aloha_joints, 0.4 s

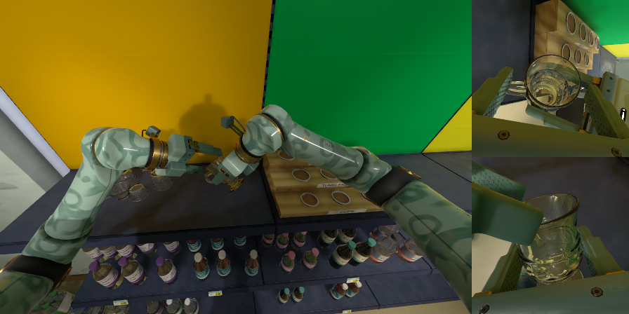R joints 72 24 -63 112 -145 99 -7, 440 8 187, 33 46 -82, 83 -56 2, 62. L joints 42 27 -28 123 -145 93 35, 448 51 226, 42 -74 -52, -16 -63 76, 85. Torso joints 647. Base. Camera 100 -6 499, 80 -5 -60, -6 -100 0
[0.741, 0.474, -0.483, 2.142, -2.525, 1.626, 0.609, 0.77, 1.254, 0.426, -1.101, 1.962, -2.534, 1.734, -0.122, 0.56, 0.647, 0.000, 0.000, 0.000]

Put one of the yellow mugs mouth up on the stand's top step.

[0.792, 0.661, -0.408, 2.075, -2.321, 1.672, 0.371, 0.77, 1.070, 0.609, -0.919, 1.947, -2.379, 1.463, -0.300, 0.47, 0.647, 0.000, 0.000, 0.000]
